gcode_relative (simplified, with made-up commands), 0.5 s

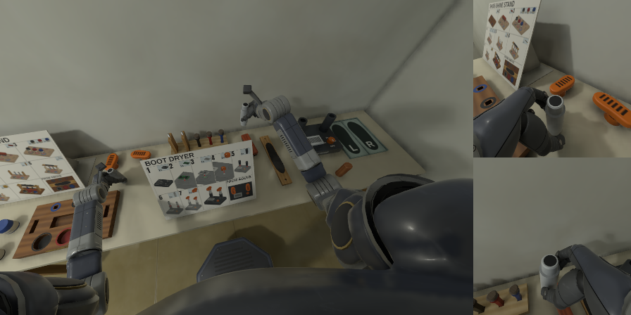R 630 -177 262, 32 48 -82, 83 -55 0, 28, tips 16 24 124, 24 67 125, 6 67 125, -10 43 56, -22 42 51. L 570 465 55, 50 -28 -82, -50 -87 0, 49, tips 15 -14 124, 24 -78 125, 6 -78 125, -10 -40 66, -21 -39 60. Base. Camera 103 -15 743, 54 -13 -83, -23 -97 0

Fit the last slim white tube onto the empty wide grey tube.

T1 G91 G1 X0.0 Y0.0 Z0.0 A0.0 B0.0 C0.0 S13.5
T2 G91 G1 X0.0 Y0.0 Z0.0 A0.0 B0.0 C0.0 S38.6
T2 M100 (thumb) 0.4 -6.5 0.0
T2 M100 (index) -0.1 4.7 0.0
T2 M100 (middle) 0.0 4.7 -0.1
